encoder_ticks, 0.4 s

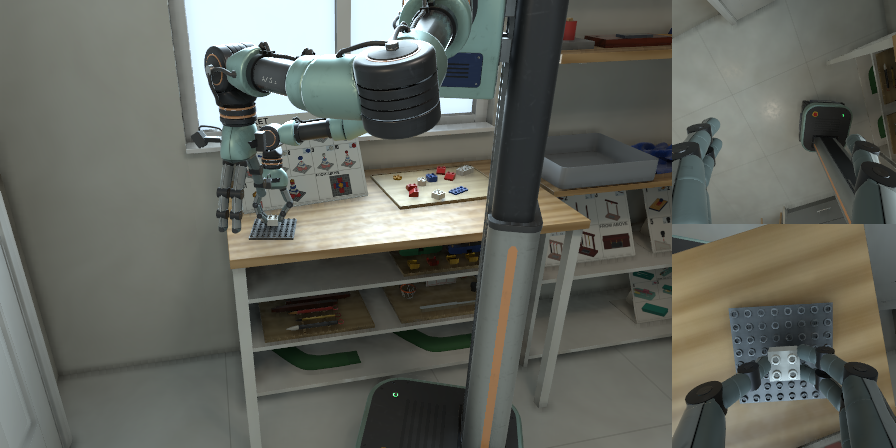R joints 24 -4 55 5 -80 -12, 533 -167 42, -1 15 -99, 98 21 2, 25, tips 0 -21 145, 12 21 147, -12 21 146. L joints -8 79 126 77 -90 125, 369 396 335, 0 0 -100, 0 -100 0, 126, tips 0 75 145, 12 -74 147, -12 -74 147. Torso joints 853. Base. Camera 14 1215 717, 21 -88 -43, -97 -23 -1
2321,2004,2679,2106,1143,1916,25,0,-21,145,12,21,147,-12,21,146,1957,2951,3480,2921,1028,3472,126,0,75,145,12,-74,147,-12,-74,147,853,0,0,2048

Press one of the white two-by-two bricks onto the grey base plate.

2319,2004,2668,2104,1162,1908,10,0,10,129,12,-6,134,-12,-6,134,1956,2953,3481,2922,1029,3472,126,0,75,145,12,-74,147,-12,-74,147,853,0,0,2048
